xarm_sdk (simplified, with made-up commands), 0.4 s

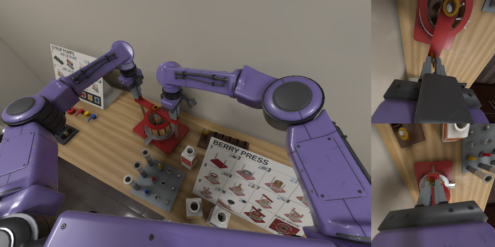R 524 95 221, 0 0 -100, -94 35 0, 13. L 632 293 221, -1 0 -100, -92 39 0, 13. Base. Head 6 54. Camera 123 7 727, 58 6 -81, 10 -100 0
right.set_servo_cartesian([524.3, 95.0, 221.1, -179.8, 0.0, -110.8])
right.set_gripper_position(116)
left.set_servo_cartesian([631.9, 292.6, 220.7, 179.7, -0.4, -113.0])
left.set_gripper_position(119)
base.move(0.0, 0.0, 0.0)
head.move(5.6, 54.3)

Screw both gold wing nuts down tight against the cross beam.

right.set_servo_cartesian([523.8, 94.6, 221.1, -179.9, 0.1, -59.7])
right.set_gripper_position(489)
left.set_servo_cartesian([632.2, 293.3, 220.0, 179.6, 0.2, -62.2])
left.set_gripper_position(488)
base.move(-0.2, 0.0, 0.0)
